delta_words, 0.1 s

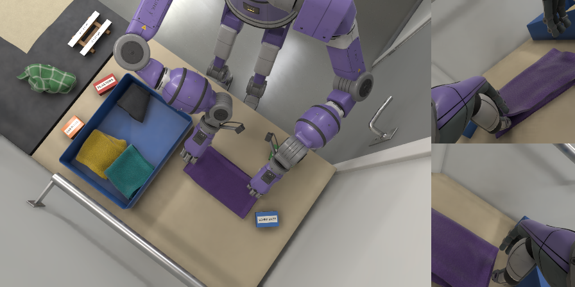R -57 1223 151, -9 99 -11, -64 -14 -76, 40, tips 15 19 125, 21 74 126, 4 74 125, -12 75 122. L 134 1269 52, -9 99 -11, 64 14 76, 8, tips 15 -36 124, 21 -58 125, 4 -58 126, -13 -57 121. Base. Camera 1302, 0 99 15, 100 0 0

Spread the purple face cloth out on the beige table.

R close 1t500500500i500499500m500501500r500500500 L right 5 up 13 away 5 open 22t500513500i500487500m500487500r500489500 B500500500
